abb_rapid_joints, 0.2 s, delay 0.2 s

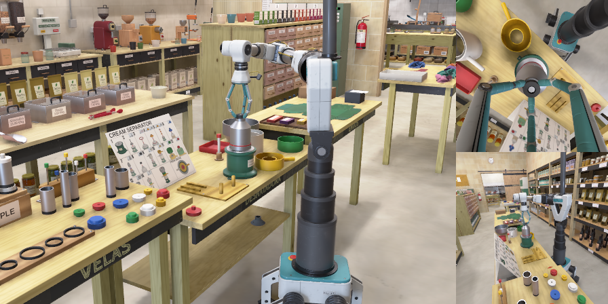R joints 97 70 -85 129 -83 97 163, 348 -237 277, 0 0 -100, 23 97 0, 33, tips 0 -23 199, 19 10 199, -21 11 200. Torso joints 341. Base. Camera 128 1944 773, 12 -95 -29, -99 -13 0
MoveAbsJ [97.4,69.9,-84.8,128.8,-82.8,96.7,162.7], vmax, fine, tool0;
g_MoveTo 32.8;
Set_thumb [0.0,-22.8,199.0];
Set_index [19.3,10.2,199.2];
Set_middle [-21.3,10.6,199.7];
Set_torso [341.2];
Set_base [0.0,0.0,0.0];

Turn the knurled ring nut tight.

MoveAbsJ [98.5,70.1,-85.9,128.7,-82.5,96.4,139.8], vmax, fine, tool0;
g_MoveTo 38.4;
Set_thumb [0.0,-26.0,199.1];
Set_index [22.3,11.8,199.3];
Set_middle [-24.7,12.2,199.8];
Set_base [0.1,0.1,0.0];
